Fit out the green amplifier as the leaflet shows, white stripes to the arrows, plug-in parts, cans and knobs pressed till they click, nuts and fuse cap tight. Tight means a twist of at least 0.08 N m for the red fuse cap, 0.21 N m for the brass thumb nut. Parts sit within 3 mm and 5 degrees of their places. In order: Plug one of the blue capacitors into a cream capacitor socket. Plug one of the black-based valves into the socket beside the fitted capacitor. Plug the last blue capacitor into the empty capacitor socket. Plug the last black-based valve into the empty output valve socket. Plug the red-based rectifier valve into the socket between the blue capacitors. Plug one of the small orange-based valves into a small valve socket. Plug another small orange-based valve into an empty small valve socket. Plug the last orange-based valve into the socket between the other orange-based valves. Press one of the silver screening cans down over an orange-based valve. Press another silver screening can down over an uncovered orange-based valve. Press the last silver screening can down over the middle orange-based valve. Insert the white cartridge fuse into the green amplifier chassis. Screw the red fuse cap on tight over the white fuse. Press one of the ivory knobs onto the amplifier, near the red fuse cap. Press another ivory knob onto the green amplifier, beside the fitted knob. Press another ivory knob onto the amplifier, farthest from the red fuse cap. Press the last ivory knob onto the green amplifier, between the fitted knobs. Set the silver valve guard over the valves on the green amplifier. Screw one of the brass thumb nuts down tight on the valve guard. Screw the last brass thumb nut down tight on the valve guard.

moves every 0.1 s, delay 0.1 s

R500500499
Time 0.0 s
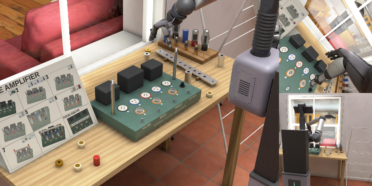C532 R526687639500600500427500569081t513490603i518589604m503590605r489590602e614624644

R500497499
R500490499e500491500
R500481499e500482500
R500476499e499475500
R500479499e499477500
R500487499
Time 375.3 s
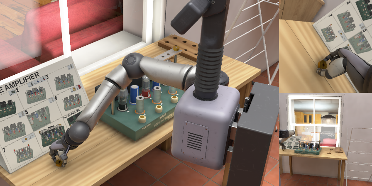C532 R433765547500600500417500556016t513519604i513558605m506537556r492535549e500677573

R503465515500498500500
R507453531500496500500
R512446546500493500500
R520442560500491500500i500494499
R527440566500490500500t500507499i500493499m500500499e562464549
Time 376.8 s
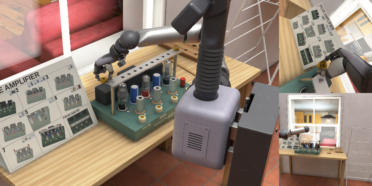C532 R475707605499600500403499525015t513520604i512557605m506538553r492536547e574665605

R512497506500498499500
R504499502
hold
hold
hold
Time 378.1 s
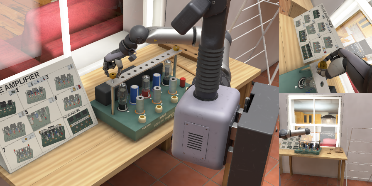C532 R479707607500600500403500523015t513520604i512557605m506538553r492536547e577668605

R500504499
R500503499
R500503499
hold
hold
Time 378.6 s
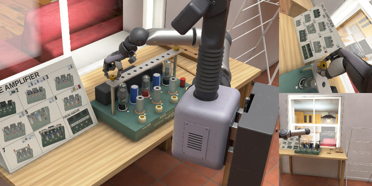C532 R479710607500600500403500523015t513520604i512557605m506538553r492536547e577669605

R500500499
R500501499
hold
R500501499
R500501499
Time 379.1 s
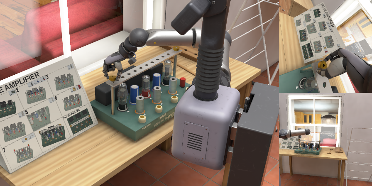C532 R479710607500600500403500523015t513520604i512557605m506538553r492536547e577669605

R500501499
R500501499
R500501499
hold
Rt499510497i502489497m500500499
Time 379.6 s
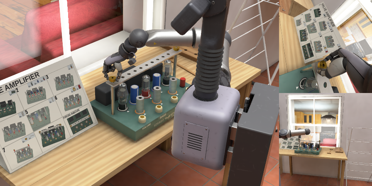C532 R479711607500600500403500523015t514520604i512557605m506538553r492536547e577669605

hold
hold
R501500500
R501501500
R501502499
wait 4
Rt498509498
hold
hold
R500502500500508499500
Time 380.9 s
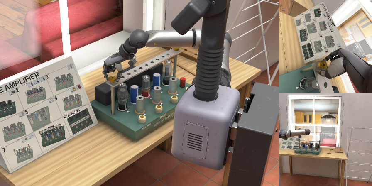C532 R479711607499600500403499523015t513521604i513558605m506538552r492536547e577669605

R500501500500520499500
R500501500500537499500
R501501500500553499500
R501501500500562500500
R500501499501564500500t502509498
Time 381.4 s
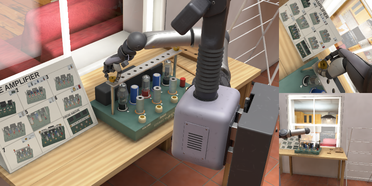C532 R479711607501600499420501560014t510521604i513558605m506538552r492536547e571662605

R500500499501553501500
R500500499501533501500t503509498
hold
hold
Rt504509498
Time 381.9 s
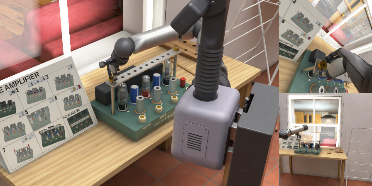C532 R479711607500600500463500593014t510521604i513557605m506538552r492536547e561655604

hold
R502500498t503507499i501492498
R510499495500496500500t500502500i500497500
R519498492500491500500t499499500i500501500
R523497490500487500500t499497500i500501500
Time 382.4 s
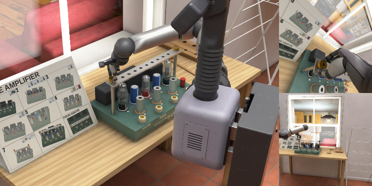C532 R479711607500600500464500593015t512521604i513559605m506538552r492536547e561655604

R522497489500486500500t499495500i500500499
R517498486501485500500t500495500i501499499
R510499482501485500500t501492501i501504500m500499504r500499504
R503499481500486500500i500507500m500498506r500498505
R498500482500486499500t501495500i500506500m500499506r500498506
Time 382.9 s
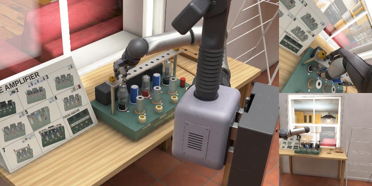C532 R487711603500600500447500585023t511516604i513564605m506538553r492536548e573663605

R491500485500485499500m499500505r500499504
R486500489500485500500m499500504r500500503
R482500496500485500500
R482500504500485500500i502506501m500500502
R487501510500485500500
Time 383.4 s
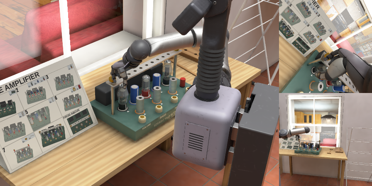C532 R484711598500600500430500571028t512511604i513565605m505536562r492534555e573663605

R494501514499485500500i501507500
R501500517499486500500i499507500
R506499519500486500500i499506500
R510500520500486500500i498504500
R513500520500487500500i497499499
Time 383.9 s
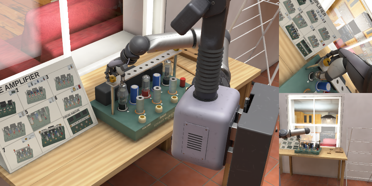C532 R482711603500600500416500554033t512511604i516575606m505536562r492534555e578669605

R515500516500487500500i497495500
R515499511500486500500i498492500
R514499502501486500500i498491500
R513499495501486500500i499492500
R510500489500486500500i500494500
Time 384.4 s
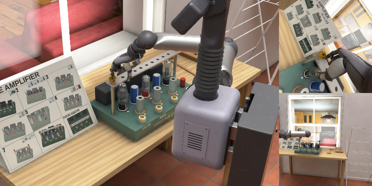C532 R488711609500600500408500539031t512510604i512572605m505536562r492534555e584677604

R506500485500486500500i501495500
R499500482500490500500
R492500481i501499500
R485500485i502501500
R481500491i502503501
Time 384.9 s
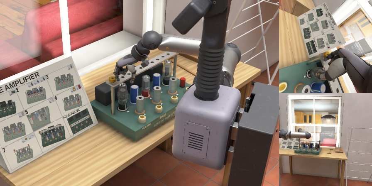C532 R490711603500600500403500524027t512511604i512563605m505536562r492534555e585680603

R482500499i501505501
R486500505i500506501
R492500512i499507500
R497500516
R501500521i498507500
